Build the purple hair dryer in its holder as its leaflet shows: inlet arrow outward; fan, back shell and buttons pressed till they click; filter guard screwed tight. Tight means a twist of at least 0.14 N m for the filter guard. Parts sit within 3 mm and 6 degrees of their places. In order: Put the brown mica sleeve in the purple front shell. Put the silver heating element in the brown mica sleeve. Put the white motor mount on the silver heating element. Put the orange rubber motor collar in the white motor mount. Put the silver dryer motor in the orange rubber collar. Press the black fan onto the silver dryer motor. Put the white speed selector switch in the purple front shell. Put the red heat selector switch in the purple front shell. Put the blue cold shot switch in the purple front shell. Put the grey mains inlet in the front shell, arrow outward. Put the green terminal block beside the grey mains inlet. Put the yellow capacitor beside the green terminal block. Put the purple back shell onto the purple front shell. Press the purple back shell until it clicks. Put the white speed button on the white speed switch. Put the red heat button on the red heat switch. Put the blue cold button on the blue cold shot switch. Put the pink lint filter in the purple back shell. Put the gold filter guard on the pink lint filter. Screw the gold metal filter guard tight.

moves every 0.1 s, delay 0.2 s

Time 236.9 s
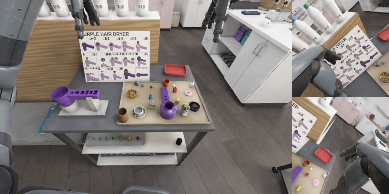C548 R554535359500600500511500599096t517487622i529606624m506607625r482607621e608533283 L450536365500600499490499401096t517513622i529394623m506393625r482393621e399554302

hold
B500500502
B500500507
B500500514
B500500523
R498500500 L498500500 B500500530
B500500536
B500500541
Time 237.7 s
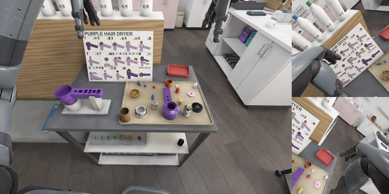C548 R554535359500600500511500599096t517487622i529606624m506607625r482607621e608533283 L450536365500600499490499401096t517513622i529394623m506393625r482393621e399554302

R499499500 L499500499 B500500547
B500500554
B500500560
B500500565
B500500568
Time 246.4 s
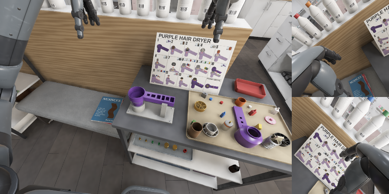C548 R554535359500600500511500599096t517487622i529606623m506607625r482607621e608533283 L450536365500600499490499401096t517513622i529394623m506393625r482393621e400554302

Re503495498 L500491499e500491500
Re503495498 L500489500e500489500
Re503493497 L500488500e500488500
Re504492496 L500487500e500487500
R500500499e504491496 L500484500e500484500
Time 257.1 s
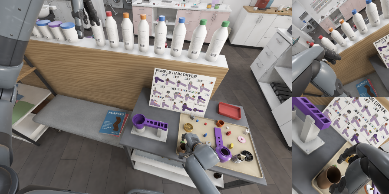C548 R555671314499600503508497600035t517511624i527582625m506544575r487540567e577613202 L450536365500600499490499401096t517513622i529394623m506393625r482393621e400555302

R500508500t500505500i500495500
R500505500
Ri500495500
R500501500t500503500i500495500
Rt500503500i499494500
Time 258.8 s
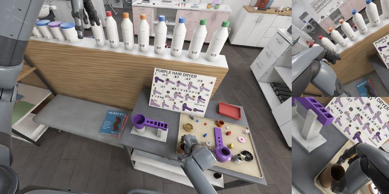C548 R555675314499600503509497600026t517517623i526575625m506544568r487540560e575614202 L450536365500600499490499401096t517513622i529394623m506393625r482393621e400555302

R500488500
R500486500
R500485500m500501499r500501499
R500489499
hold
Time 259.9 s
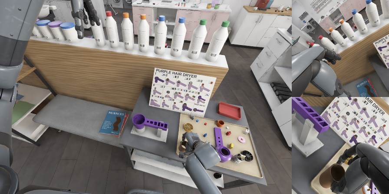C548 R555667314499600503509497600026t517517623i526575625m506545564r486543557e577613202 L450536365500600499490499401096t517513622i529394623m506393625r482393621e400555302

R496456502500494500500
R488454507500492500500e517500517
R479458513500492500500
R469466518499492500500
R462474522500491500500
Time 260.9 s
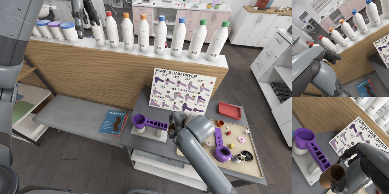C548 R530636328499600503483497599026t517517623i526575625m506545564r486543557e578619232 L450536365500600499490499401096t517513622i529394623m506393625r482393621e400554302

R456496525501492500500
R456497525501492500500
R455498525500492501500e487491542
R455502525500492501500e492488542
R458509525501492501500e494485541
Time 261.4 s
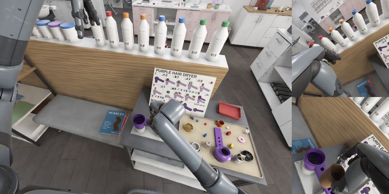C548 R507634342498600502469497595026t517517623i526575625m506545564r486543557e567618254 L450536365500600499490499401096t517513622i529394623m506393625r482393621e400554302

R468519519501494501500e497488528
R483528510501497501500e498495510
R493530503
R499525500
R501516499500500501500
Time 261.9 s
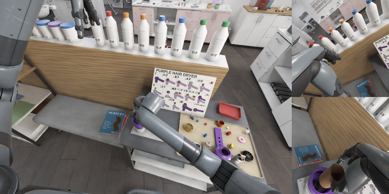C548 R490641351498600502459497591026t517517623i526575625m506545564r486543557e565613266 L450536365500600499490499401096t517513622i529394623m506393625r482393621e400554302

hold
hold
hold
hold
R501501499
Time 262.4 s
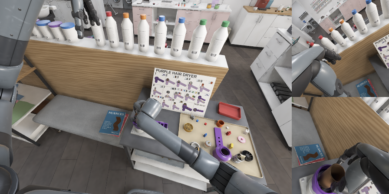C548 R490649351497600502459497591026t517517623i526575625m506545564r486543557e565614265 L450536365500600499490499401096t517513622i529394623m506393625r482393621e400555302

R501503499
R500506500501500500500
R500508500
R500509500e503499501
R500509500e505498504
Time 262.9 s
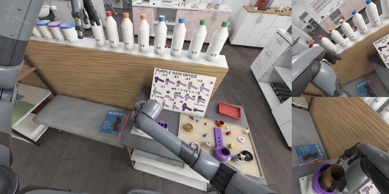C548 R490651351497600503459496591026t517517623i526575625m506545564r486543557e565614265 L450536365500600499490499401096t517513622i529394623m506393625r482393621e400555302

R500509500
R500509500t500506500i499494499
R500507500t500502500i500498500
R500505499t500499500i500501500
R500503499i500501500
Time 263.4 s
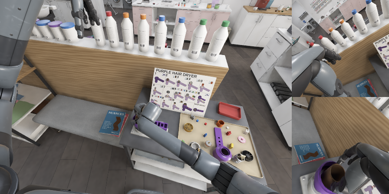C548 R490655352497600503459496591027t516516623i526575625m506545564r486543557e566614265 L450536365500600499490499401096t517513622i529394623m506393625r482393621e400554302

Rt500498500i500502500
Rt500498500i500502500
Rt500496500i500503500
hold
hold
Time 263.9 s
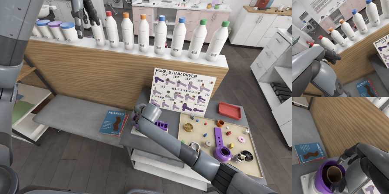C548 R490656351497600503459496591030t516514623i526578625m506545564r486543557e566614264 L450536365500600499490499401096t517513622i529394623m506393625r482393621e400554302

R502492499
R504479499500501500500t501500500i500499500m500499503r500499502
R516472495500504500500t501502500m500499511r500498510
R531473488500508500500t501507500i500494500m500499509r500498508
R544482483500511500500t500503500i500497500m500500507r500499507
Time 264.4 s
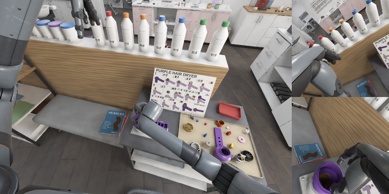C548 R491651351497600504460496592032t517513623i526579625m506544566r487542558e567614264 L450536365500600499490499401096t517513622i529394623m506393625r482393621e400554302

R550491482500512500500t500507500i500494500
R552499482500512500500t499510500i499491500e528501467
R552504482500512500500t500511500i499488500e527499465
R551506481500512500500t500510500i500494500e524498463
R551506481500512500500t500503500i499495500e522497462
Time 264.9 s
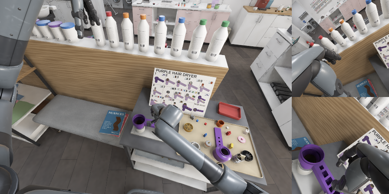C548 R515645342497600505480495598016t517524624i525568625m506544575r487540567e579616251 L450536365500600499490499401096t517513622i529394623m506393625r482393621e400555303

R551505482500512500500t500502500e520494463
R552506481500512500500i499495499m500500499r500500499e519492463
R551506481500512500500t500506498i499493497m500500497r500500497
R551506482500512500500t500501500i500501500m500501500r500501500
R551505482500511499500m500500501r500500501
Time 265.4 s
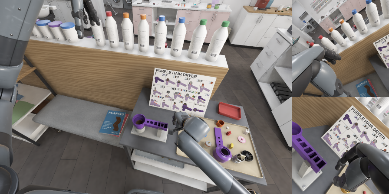C548 R543647332497600506502494600005t517530623i525560625m506544574r487540566e591613230 L450536365500600499490499401096t517513622i529394623m506393625r482393621e400554302

R551506481500511499500
R550506481500512500500
R550506482500512500500
R551505482500512499500e506484473
R551505482500512499500e506483475
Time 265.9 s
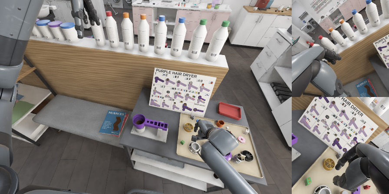C548 R573651321498600507525494597006t517531624i525562625m506544575r487540567e597605208 L450536365500600499490499401096t517513622i529394623m506393625r482393621e400554303

R551506481500512500500
R551506481500512500500
R551506482501511499500
R551506482501511499500
R550507481500512500500
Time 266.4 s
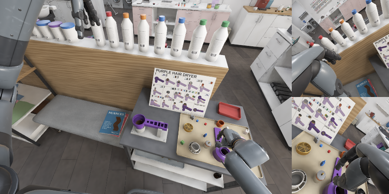C548 R598653312499600507544494590006t517531624i525562625m506544575r487540567e599598198 L450536365500600499490499401096t517513622i529394623m506393625r482393621e400555302

R550508482500512500500e500493490
R546511484500511499500e499497494
R540515485500510499500e497501497
R529518489500508500500
R517519494
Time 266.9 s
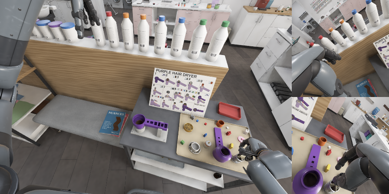C548 R624658303501600508561493579006t517531624i525562625m506544575r487540567e598594192 L450536365500600499490499401096t517513622i529394623m506393625r482393621e400555302

R507514498500502499500
hold
hold
hold
hold
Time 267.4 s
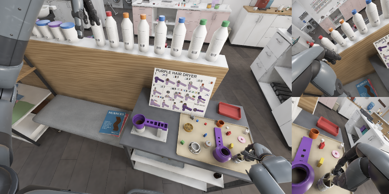C548 R631665301502600508566493575006t517531624i525562625m506544575r487540567e596597192 L450536365500600499490499401096t517513622i529394623m506393625r482393621e400554302

R500503499
R500505499
R500508500
R499509500501499500500
R499510499
R500509499t500503500i500497500
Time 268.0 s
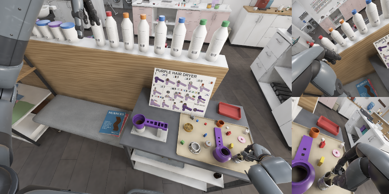C548 R631667301502600508566493575006t517531624i525562625m506544575r487540567e595598193 L450536365500600499490499401096t517513622i529394623m506393625r482393621e400554302

R501506500t500505500i500495500
R501504500t500505500i500494500
Rt500505500i500494500
Rt500504500i500494500
Rt500501500
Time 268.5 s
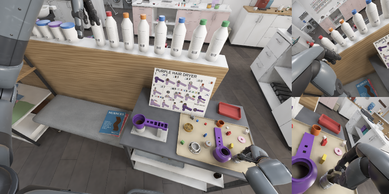C548 R631671301502600509565492575000t517535624i524556625m506544575r487540567e594599193 L450536365500600499490499401096t517513622i529394623m506393625r482393621e400555302

Rt501504499i500495498m500500499r500500499
Rt501508497i499492496m500500497r500500497
hold
Rt501510497i499491497m500500497r500500497
Rt502509498m500500497r500500497
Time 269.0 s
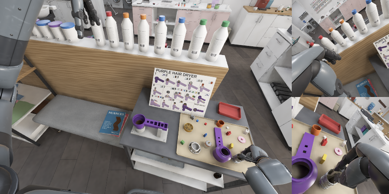C548 R631671301502600509565492575000t516537623i524553625m506544573r487540565e594599193 L450536365500600499490499401096t517513622i529394623m506393625r482393621e400554302

Rm500500497r500500497
hold
Rm500500497r500500497
hold
R500498500m500500497r500501497
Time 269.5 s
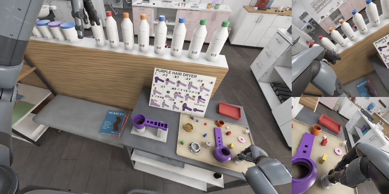C548 R631671301502600509565492575000t516538624i524553625m506544569r487540561e594599193 L450536365500600499490499401096t517513622i529394623m506393625r482393621e400554302

R500495500
R500490500i499491496m500501497r500501499
R500486500
R500485500t503508497r500502499
R499486500
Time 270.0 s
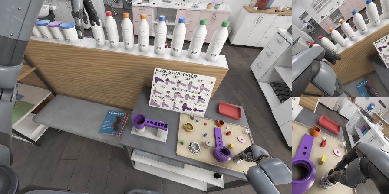C548 R631668301502600509565492575000t516538624i524553625m506545564r487541557e594599193 L450536365500600499490499401096t517513622i529394623m506393625r482393621e400555302

R499492500
R500497500
hold
hold
R497486501
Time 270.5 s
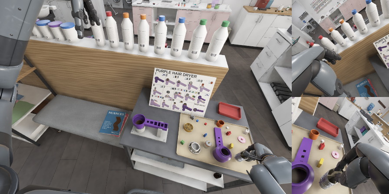C548 R631663301502600509565492575000t516537623i524553625m506545563r486543556e596596192 L450536365500600499490499401096t517513622i529394623m506393625r482393621e400555302

R492471503e509488495
R482463506499500501500
R470462510
R461467514499500502500
R455473518
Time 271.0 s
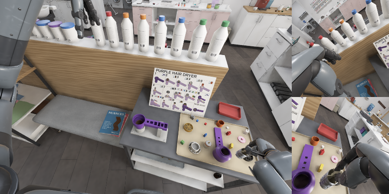C548 R625651303501600508565493575000t516537623i524553625m506545563r486543556e598593190 L450536365500600499490499401096t517513622i529394623m506393625r482393621e400554303

R451480519499501501500e501514520
R450485519498501501500e501516525
R449489519498500502500e498519529
R449491519499500502500e495521532
R449493519499500502500e493521534
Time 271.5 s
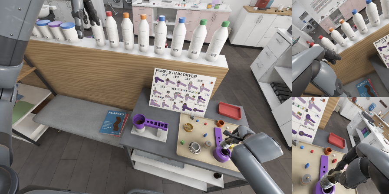C548 R600640312499600506566496575000t516537623i524553625m506545563r486543556e599598198 L450536365500600499490499401096t517513622i529394623m506393625r482393621e400555302

R448493519e489521538
R449493519499500502500e486521540
R448492519e483520542
R449492519499500502500e479517543
R449493519e476514542
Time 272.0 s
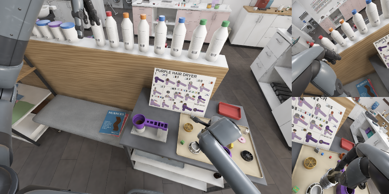C548 R570635323496600505567499575000t516537623i524553625m506545563r486543556e592612222 L450536365500600499490499401096t517513622i529394623m506393625r482393621e400554302

R448493519499500502500e473512542
R448493519499501502500e470509542
R448493519t504509498
R449493519499500502500
R449493518
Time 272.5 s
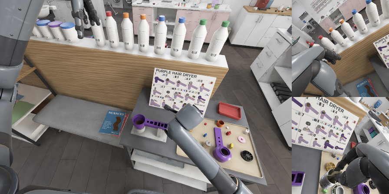C548 R545632332494600503568502574000t516537623i524553625m506545563r486543556e581617240 L450536365500600499490499401096t517513622i529394623m506393625r482393621e400555302

R449492518499500502500
R449493519e465493534
R448494519499500502500e465490532
R449496518e464489528
R449500518500500502500e466487525
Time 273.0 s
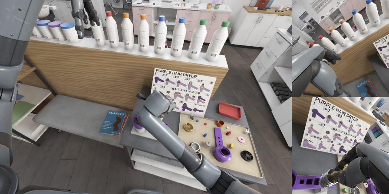C548 R514628343491600501568505573000t517537624i524553625m506545563r486543556e558615263 L450536365500600499490499401096t517513622i529394623m506393625r482393621e400555302

R452511517500500502500e477484526
R459523515500500502500e489483525
R476534509e497491513
R491538504
R500534500500500501500
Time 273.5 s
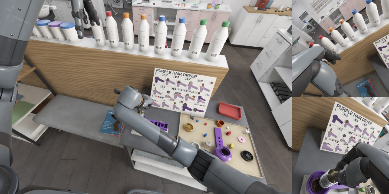C548 R492637351490599500568507573000t517537624i524553625m506545563r486543556e547608275 L450536365500600499490499401096t517513622i529394623m506393625r482393621e400555302

R501524499
R501514499500500501500
hold
hold
hold
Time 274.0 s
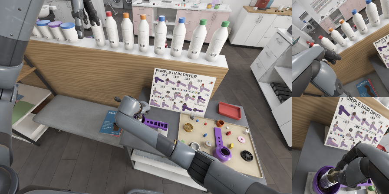C548 R491648351489599500568508573000t517537624i524553625m506545563r486543556e547609273 L450536365500600499490499401096t517513622i529394623m506393625r482393621e400555302

hold
hold
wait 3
R501502499499496499500
R502504499499493499500
R502506499499494499500
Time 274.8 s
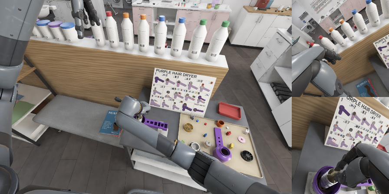C548 R492648351489599499567508574000t517537624i524553625m506545563r486543556e548610273 L450536365500600499490499401096t517513622i529394623m506393625r482393621e400555302

R501507500500498500500
R500506500
R500504500
R501502501
R502502501
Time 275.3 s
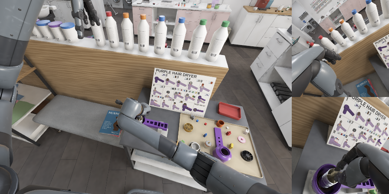C548 R492651351490599498563508577000t517537624i524553625m506545563r486543556e549610272 L450536365500600499490499401096t517513622i529394623m506393625r482393621e400555302

R500503499501500498500
R496504497503500495500
R493506496505500493500e496498504
R493509496505500493500e498496507
R496513497503500496500e501495508
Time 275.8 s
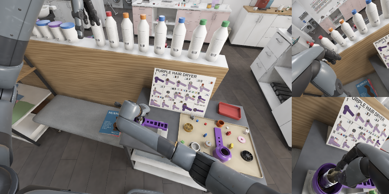C548 R491653351494600501563503577000t517537624i524553625m506545563r486543556e548610272 L450536365500600499490499401096t517513622i529394623m506393625r482393621e399555302

R499516499e501497504
R501518500500500500500
R501518499t502507498i500494498
R500515499t501502499i500498499
R500511500t500499500i500501500
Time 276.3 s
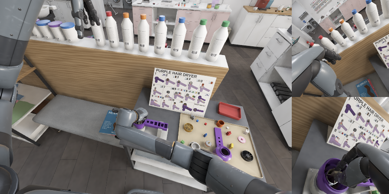C548 R490661350500600505563496577000t517537624i524553625m506545563r486543556e547608274 L450536365500600499490499401096t517513622i529394623m506393625r482393621e400554302

Rt500499500i500501500
Rt500498500i500501500
R500500500t500498500i500502500
Rt500496500i500504500m500500501
Rt500498500m500499505r500498504
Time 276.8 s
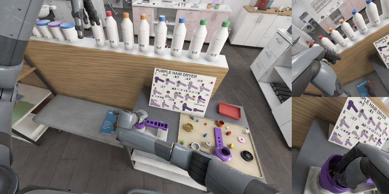C548 R490665350500600505563496577000t517535624i524555625m506545563r486543556e547609274 L450536365500600499490499401096t517513622i529394623m506393625r482393621e400554302

Rm500500503
R500493500m500500503r500499504
R500480500m500500504
R502467499m500499505r500500503
R505458498m500500505r500499504e509497506
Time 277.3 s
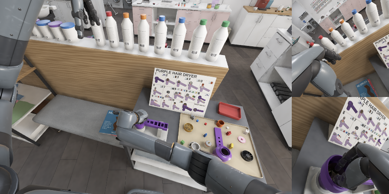C548 R490663350500600505563497577003t516533624i525559625m506544567r487541561e547609274 L450536365500600499490499401096t517513622i529394623m506393625r482393621e400555302

R515459495500499499500t500496500i500505500r500499504
R529468489t501493500i501508500m500500502
R541482484499499499500t500497500i500504500m500500502r500500502
R547495482499499500500t500494500i501506500
R548506482499499500500t500497500i500503500e544507477
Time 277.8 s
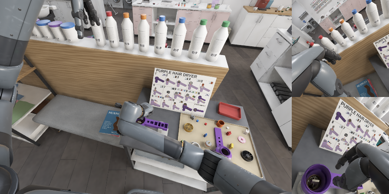C548 R499644347500600505562496578010t517528624i525565625m506544574r487540566e555609274 L450536365500600499490499401096t517513622i529394623m506393625r482393621e400555302

R548513481499499499500t500492500i501507500e544504475
R547516482499498499500t500488500i501511500e542501472
R545517483t500488500i501511500e540498469
R545518483500499500500e537495469
R545519482500499500500e536493468
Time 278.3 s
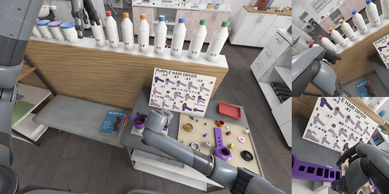C548 R526650336500600504560497580029t517515624i526578625m506544575r487540567e582612257 L450536365500600499490499401096t517513622i529394623m506393625r482393621e400555302

R546519482499499499500e535490468
R545518483499499499500e533486469
R545518483500499500500e531483470
R545519482500499500500e530481470
R545520483500498499500e526479472
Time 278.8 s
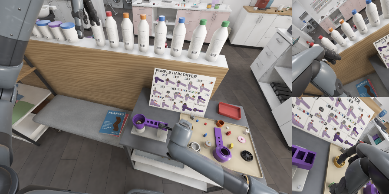C548 R551660327500600503558497582034t517512624i527580625m506544575r487540567e600606240 L450536365500600499490499401096t517513622i529394623m506393625r482393621e400555302

R544521483e522479474
R540523485500499500500e517481479
R532525488
R523524491
R513521495
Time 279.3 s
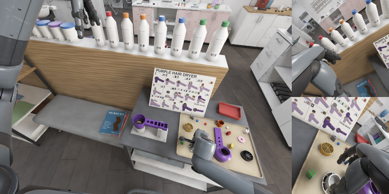C548 R572672319501600503556497583034t517512624i527580625m506544575r487540567e611596228 L450536365500600499490499401096t517513622i529394623m506393625r482393621e399555303

R505514498
R501506499500499500500
hold
hold
hold
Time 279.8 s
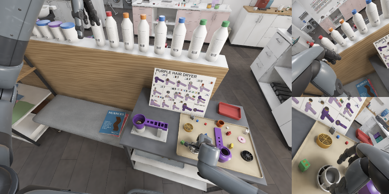C548 R576678317501600503555497583034t517512624i527580625m506544575r487540567e611596226 L450536365500600499490499401096t517513622i529394623m506393625r482393621e400555302

R500502501
R500504501
R499507501
R499508501
R500509501500500499500
R500508500t500504500i500497500
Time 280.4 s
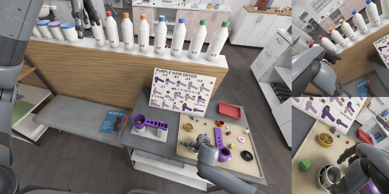C548 R576681318501600503555497583034t517512624i527580625m506544575r487540567e610598227 L450536365500600499490499401096t517513622i529394623m506393625r482393621e400555302

R500506500t500506500i499495500
R500504500i499495500
Rt500504500i499494500
Rt500500499i500498500
Rt501504499i500494499m500500499r500500499
